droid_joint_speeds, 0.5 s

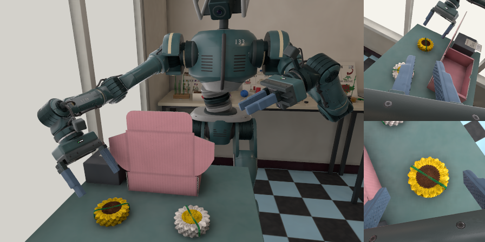R joints 59 38 -41 46 -90 82 -77, 612 -320 101, 19 58 -79, 95 -31 0, 110. L joints 47 31 -31 100 -93 64 -30, 537 52 283, 31 -86 -40, -94 -33 0, 28. Torso joints 413. Base. Camera 1104 -25 431, -94 -14 -31, -14 99 -2

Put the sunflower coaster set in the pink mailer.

[0.00, -0.12, -0.03, -0.22, -0.02, -0.09, -0.14, 0.00, 0.00, 0.00, 0.00, 0.00, 0.00, 0.00, 0.00, 0.74, 0.000, 0.000, 0.000, 0.000]
